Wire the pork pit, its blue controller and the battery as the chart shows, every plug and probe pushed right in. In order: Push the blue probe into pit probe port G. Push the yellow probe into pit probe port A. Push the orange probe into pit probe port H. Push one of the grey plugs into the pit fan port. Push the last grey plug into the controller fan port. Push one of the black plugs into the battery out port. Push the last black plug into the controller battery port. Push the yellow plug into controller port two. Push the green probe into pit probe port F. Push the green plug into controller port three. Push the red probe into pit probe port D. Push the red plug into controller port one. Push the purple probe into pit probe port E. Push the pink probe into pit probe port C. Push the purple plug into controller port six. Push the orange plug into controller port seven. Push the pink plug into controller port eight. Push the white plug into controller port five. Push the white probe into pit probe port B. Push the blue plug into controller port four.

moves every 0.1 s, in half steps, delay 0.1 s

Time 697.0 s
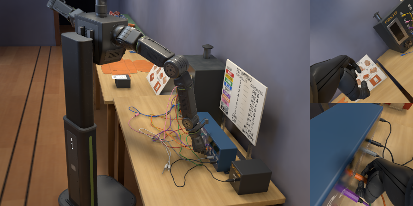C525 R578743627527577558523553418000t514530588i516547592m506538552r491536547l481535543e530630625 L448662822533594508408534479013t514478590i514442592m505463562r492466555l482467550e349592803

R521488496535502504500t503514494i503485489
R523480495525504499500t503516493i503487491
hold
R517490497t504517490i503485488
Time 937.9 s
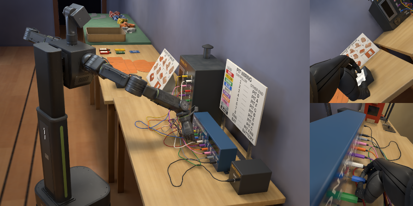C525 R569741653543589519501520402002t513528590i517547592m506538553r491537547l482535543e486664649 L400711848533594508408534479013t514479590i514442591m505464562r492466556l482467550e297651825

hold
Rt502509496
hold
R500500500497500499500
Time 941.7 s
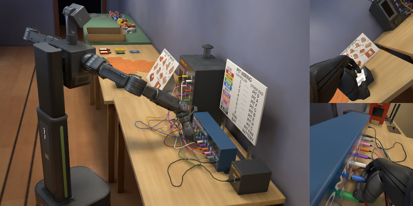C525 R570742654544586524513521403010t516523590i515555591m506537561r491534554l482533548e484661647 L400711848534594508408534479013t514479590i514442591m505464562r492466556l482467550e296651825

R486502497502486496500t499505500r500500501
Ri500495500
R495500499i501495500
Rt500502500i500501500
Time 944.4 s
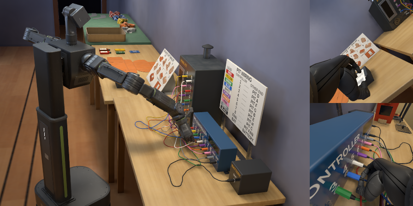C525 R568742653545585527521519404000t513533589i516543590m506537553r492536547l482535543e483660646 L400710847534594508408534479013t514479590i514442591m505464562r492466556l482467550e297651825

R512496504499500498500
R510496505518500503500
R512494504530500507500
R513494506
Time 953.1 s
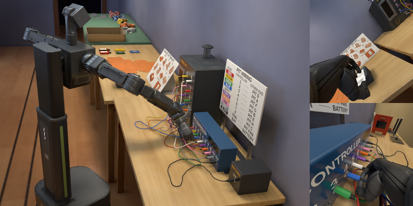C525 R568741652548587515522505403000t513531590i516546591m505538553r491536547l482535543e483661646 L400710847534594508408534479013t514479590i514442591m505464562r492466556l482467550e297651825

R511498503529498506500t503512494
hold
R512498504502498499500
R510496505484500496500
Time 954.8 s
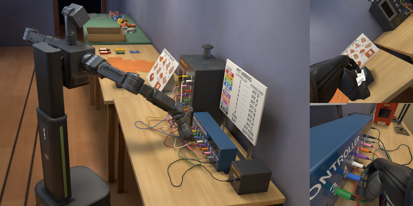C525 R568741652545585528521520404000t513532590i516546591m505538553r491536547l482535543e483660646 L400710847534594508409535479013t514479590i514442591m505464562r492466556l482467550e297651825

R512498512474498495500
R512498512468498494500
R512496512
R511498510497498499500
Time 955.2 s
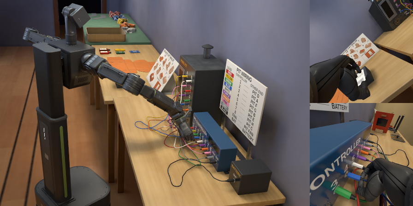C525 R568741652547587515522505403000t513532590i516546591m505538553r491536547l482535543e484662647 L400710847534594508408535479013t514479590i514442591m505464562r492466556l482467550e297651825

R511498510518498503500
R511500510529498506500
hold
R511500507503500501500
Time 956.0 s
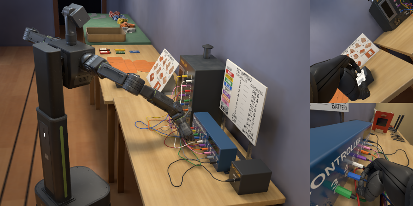C525 R568741652548587516522506403000t513532590i516546591m505538553r491536547l482535543e484662647 L400710847534594508409535479013t514479590i514442591m505464562r492466556l482467550e297651825

R511498507516500504500
R511498507529500506500
R511498507529498506500
hold
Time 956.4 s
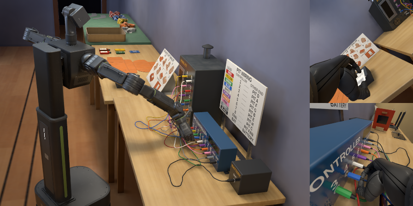C525 R568741653546585525521517404000t513532590i516546591m505538553r491536547l482535543e483660646 L400710847534594508409535479013t514479590i514442591m505464562r492466556l482467550e297651825

hold
hold
hold
R511498507498500501500
R512498509489500497500
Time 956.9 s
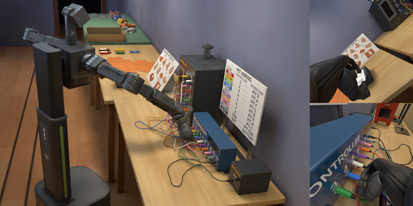C525 R568741653545585529521521405000t513532590i516546591m505538553r491536547l482535543e483660646 L400710847534594508409535479013t514479590i514442591m505464562r492466556l482467550e297651825

R512498509478498495500
R511500510470498493500
R511500510470498493500
R512500509486498497500
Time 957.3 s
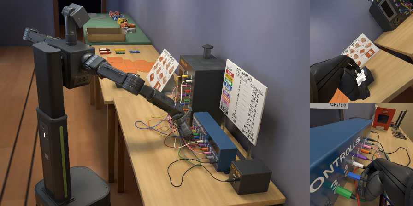C525 R568741653547586519522509403000t514533590i516546591m505538553r491536547l482535543e483662647 L400710847534594508409535479013t514479590i514442591m505464562r492466556l482467550e297651825

R512500509508498502500
R514502508525498506500
R513502506530500507500
R513500506514500503500
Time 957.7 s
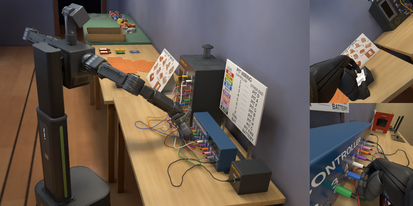C525 R568742653547586522522513403000t514533589i516546591m505538553r491536547l482535543e483661646 L400710847534594508409535479013t514479590i514442591m505464562r492466556l482467550e297651825

R511500507495498499500
R511500507496498500500
R514500508508498502500
R514500508516498504500
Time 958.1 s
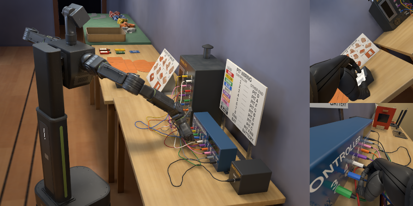C525 R568742653546586524521515403000t514533589i516546591m505538553r491536547l482535543e483661646 L400710847534594508409535479013t514479590i514442591m505464562r492466556l482467550e297651825

hold
hold
hold
hold
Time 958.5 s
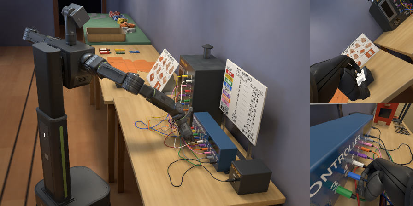C525 R568742653545584529521522405000t514533589i516546591m505538553r491536547l482535543e483660646 L400710847534594508409535479013t514479590i514442591m505464562r492466556l482467550e297651825

hold
R512500509
R512502509t502509495i502489494
hold
R512504509i502489495
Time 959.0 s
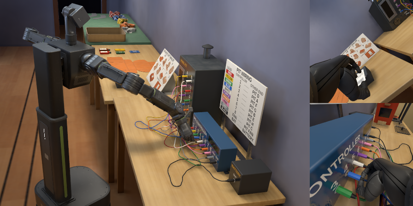C525 R568742653545584529521522405000t514533589i516546591m505538553r491536547l482535543e483660646 L400710847534594508409535479013t514479590i514442591m505464562r492466556l482467550e297651825

hold
R513504511497498499500t502508496
R511504510487498498500
R512504512482498497500
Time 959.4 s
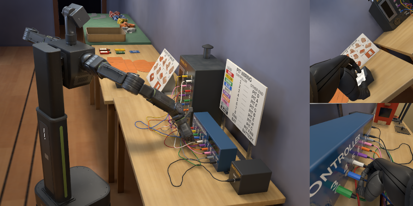C525 R568742653545584529521521405000t514533589i516546591m505538553r491536547l482535543e483660646 L400710847534594508409535479013t514479590i514442591m505464562r492466556l482467550e297651825

R512502509492500498500
R514500508508500502500
R513500506514498503500
hold
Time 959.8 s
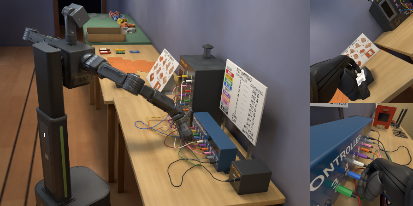C525 R568742653546585526521518404000t514533589i516546591m505538553r491536547l482535543e483661646 L400710847534594508409535479013t514479590i514442591m505464562r492466556l482467550e297651825

hold
R512500509
hold
hold
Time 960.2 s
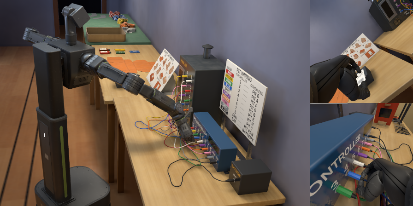C525 R568742653545585529521521405000t514533589i516546591m505538553r491536547l482535543e483660646 L400710847534594508409535479013t514479590i514442591m505464562r492466556l482467550e297651825

R512500509493500500500t502509495i502488494
R514500508481500495500
R515500510468500494500
R515500510462498491500
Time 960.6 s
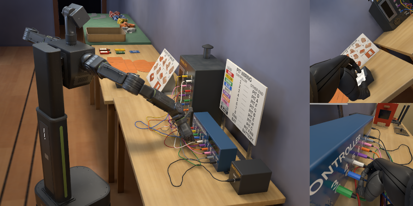C525 R568742653546586524521515403000t514533589i516546591m505538553r491536547l482535543e483662647 L400710847534594508409535479013t514479590i514442591m505464562r492466556l482467550e297651825

hold
R515500510497498499500
R515500510521498504500
R517500508536498509500
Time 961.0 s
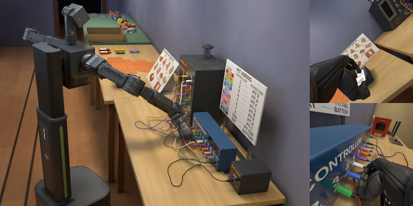C525 R568742653548586514522504402000t514533589i516546591m505538553r491536547l482535543e484663647 L400710847534594508409535479013t514479590i514442591m505464562r492466556l482467550e297651825

hold
R515500510503498501500
R513498511478498495500
R514500512463498492500
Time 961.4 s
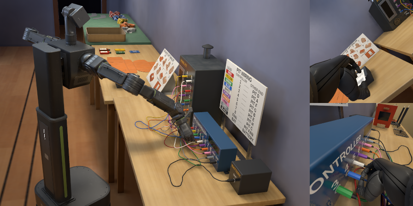C525 R568742653546585524521515404000t514533589i516545591m505538553r491536547l482535543e484662647 L399710847534594508409535479013t514479590i514442591m505464562r492466556l482467550e297651825

R516500511474498495500
R516500511497498499500
R515498510521500504500
R515500510535500507500
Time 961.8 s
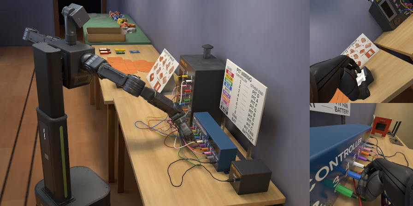C525 R568742653548586514522504402000t514533589i516545591m505538553r491536547l482535543e484663647 L400710847534594508409535479013t514479590i514442591m505464562r492466556l482467550e297651825

R515498510533498508500
R515498510522498505500
hold
hold
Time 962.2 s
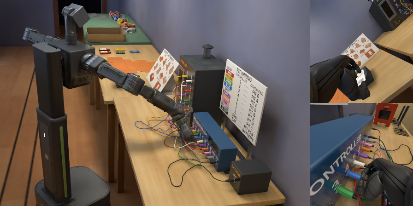C525 R569742653545585528521521404000t514533589i516545591m505538553r491536547l482535543e483661646 L400710847534594508409535479013t514479590i514442591m505464562r492466556l482467550e297651825

hold
hold
R512498509495498499500
R512496509482498497500
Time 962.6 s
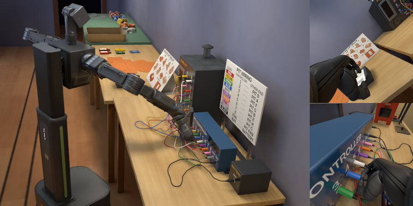C525 R569742653545585528521521404000t514533589i516545591m505538553r491536547l482535543e483661646 L400710847534594508409535479013t514479590i514442591m505464562r492466556l482467550e297651825

R513496511474498495500
R513496511465498493500
R513496511476498496500
R512496509497498499500
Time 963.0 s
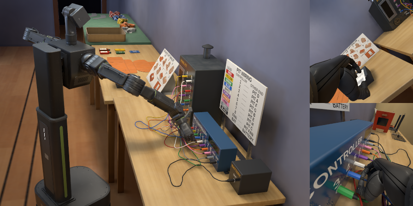C525 R569742653548587515522505403000t514533589i516545591m505538553r491536547l482535543e484663647 L400710847534594508409535479013t514479590i514442591m505464562r492466556l482467550e297651825

R512498509518500503500
R514498508529500506500
R514498508527498507500
R512496509519498505500
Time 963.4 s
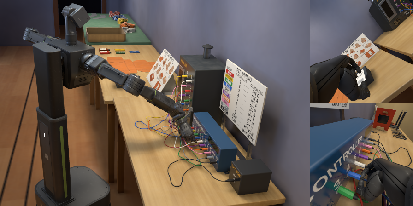C525 R569742653546585525521517404000t514533589i516545591m505538553r491536547l482535543e484662647 L400710847534594508409535479013t514479590i514442591m505464562r492466556l482467550e297651825

R512496509
hold
hold
hold
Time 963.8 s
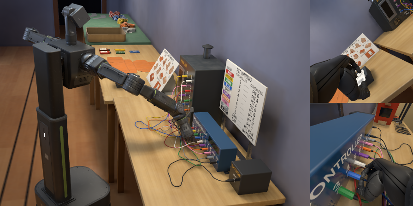C525 R569742653545585529521522405000t514533589i516545591m505538553r491536547l482535543e483661646 L400710847534594508409535479013t514479590i514442591m505464562r492466556l482467550e297651825

R505500504i502489495
R506498506t502503498i501495497m500499504r500500501l500500501
R503498505t501493502i499506500m500498507r500499505l501498505
R501496506t501491503i499509501m500499508r501498508l501498506
R500496504t501490503i499509501m500500506
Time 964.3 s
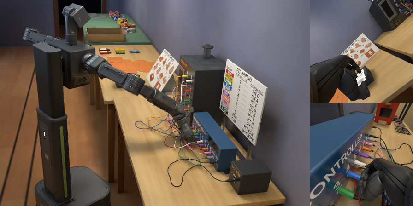C525 R569742654545585529521522405000t514531590i515549591m505536558r491535550l482534546e483661646 L400710847534594508408534479013t514479590i514442591m505464562r492466556l482467550e296651825

R498498504t500492500i499506500r500499505l500499502
R497496502m500500503l500500501
R496492500t501494500r500500502
R496482500m499500502
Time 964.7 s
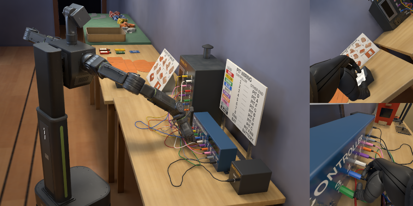C525 R569741654545585529522522405010t514524590i514556591m505536563r492533556l482533550e483660646 L400711848534594508408534479013t514479590i514442591m505464562r492466556l482467550e297651825

R495468499t501497500m499500500r500501500
R493448500t501504499i501495499m500500498r500500498l500500499
R491430496t500502500i500499500m500500499r500500499l501500500
R486414497t500503499i500497499m500500499r500500499l501500500
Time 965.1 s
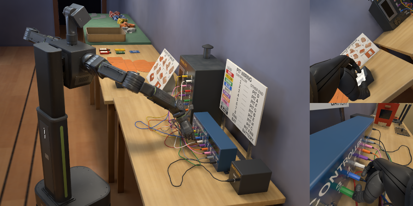C525 R568736654544585529522521405010t515523590i515555591m505536563r492534556l482533549e481655644 L400711848533594508408534479013t514479590i514442591m505464562r492466556l482467550e297651825

R482406494t499498501i499503501l500500501
R479402496
R478402495
R476412496t500499500i500501500
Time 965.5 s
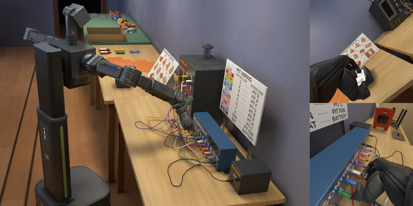C525 R566721653545585529522521405012t514522591i514557592m505536562r492534555l482533550e476645640 L400711848533594508408534479013t514479590i514442591m505464562r492466556l482467550e297651825

R479426496
R485452498
hold
hold
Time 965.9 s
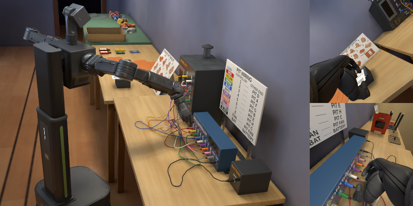C525 R563710653545585529522521405013t514522590i514558592m505536562r492534555l482533550e472639639 L400711848534594508408534479013t514479590i514442591m505464562r492466556l482467550e297651825

hold
hold
R496490498500492496500
R495480499501484490500
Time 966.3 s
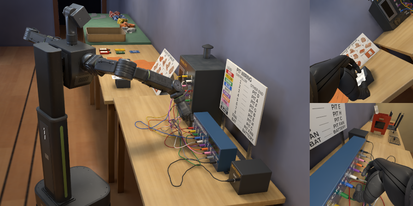C525 R563709653545585530522521405013t514522590i514558592m505536562r492534555l482533550e472639639 L400711848533594508408534479013t514479590i514442591m505464562r492466556l482467550e297651825

R491464501501470483500
R489456502503456477500
R486454504501446471500e444464478
R484460505504440467500
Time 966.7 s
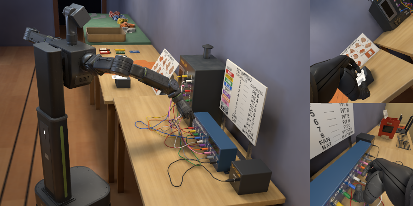C525 R562703654547579540544518412013t514521590i514558592m505536562r492534555l482533550e466632636 L400711848533594508408534479013t514479590i514442591m505464562r492466556l482467550e297651825

R486472504503438466500
R489482502503436466500
R495490499503436466500
R496498498500436465500
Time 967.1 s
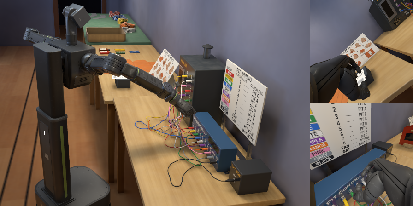C525 R560699655544570557575507434013t514521590i514558592m505536562r492534555l482533550e459633632 L400711848534594508408534479013t514479590i514442591m505464562r492466556l482467550e297651825

R496500498500436465500
R497500499499438463500e502546487
R496492500497438464500
R494482501496440463500
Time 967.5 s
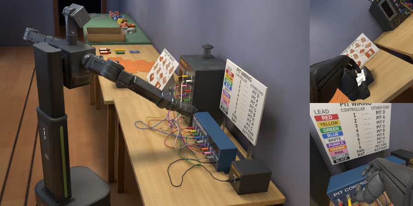C525 R560699655534562571593490464013t514521590i514558592m505536562r492534555l482533550e458640630 L400710847534594508408534479013t514479590i514442591m505464562r492466556l482467550e297651825

R490466506493440465500
R486454508491444466500e523502512
R486452508492454472500e523490514
R488460507495466480500e517488513
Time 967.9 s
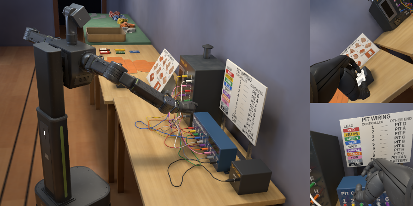C525 R558693656522560577595471496013t514521590i514558592m505536562r492534555l482533550e462641631 L400711848534594508408534479013t514479590i514442591m505464562r492466556l482467550e297651825

R492472507
hold
hold
hold
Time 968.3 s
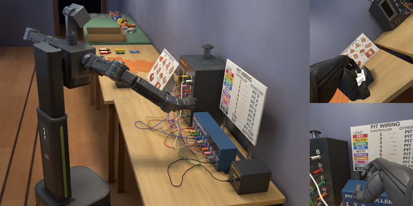C525 R557690657518560578594466504013t514521590i514558592m505536562r492534555l482533550e463640632 L400711848534594508408534479013t514479590i514442591m505464562r492466556l482467550e297651825

hold
hold
hold
hold
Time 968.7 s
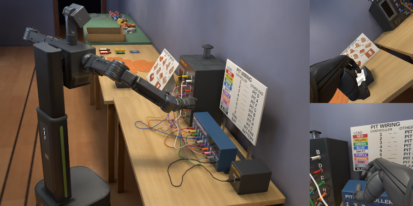C525 R557689657518560578594466504013t514521590i514558592m505536562r492534555l482533550e463640632 L400711848533594508408534479013t514479590i514442591m505464562r492466556l482467550e297651825

hold
hold
hold
hold
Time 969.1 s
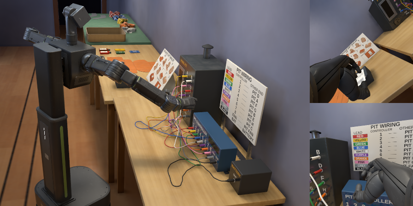C525 R557689657518560578594466504013t514521590i514558592m505536562r492534555l482533550e463640632 L400711848533594508408534479013t514479590i514442591m505464562r492466556l482467550e297651825

done
